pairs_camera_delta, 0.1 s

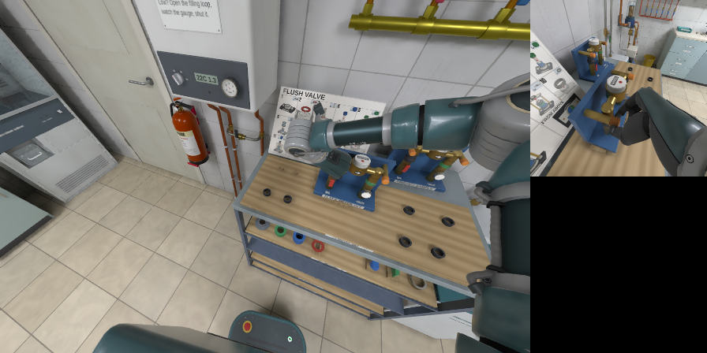R 223 -35 586, 19 21 96, 93 28 -25, 6, tips 16 32 124, 16 60 126, 7 45 63, -10 43 56, -22 41 51. Base. Camera 1448, 0 -66 -75

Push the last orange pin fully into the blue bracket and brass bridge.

position x=+0 y=+1 z=-1 rotation rx=+0.0 ry=+0.1 rz=+0.0 grip=-6 thumb thumb_x=+1 thumb_y=+9 thumb_z=-2 index index_x=+1 index_y=-8 index_z=-2 middle middle_x=+0 middle_y=+0 middle_z=+0 ring ring_x=+0 ring_y=+0 ring_z=+0 little little_x=+0 little_y=+0 little_z=+0 | base forward=+0 left=+0 turn_left=+0.0
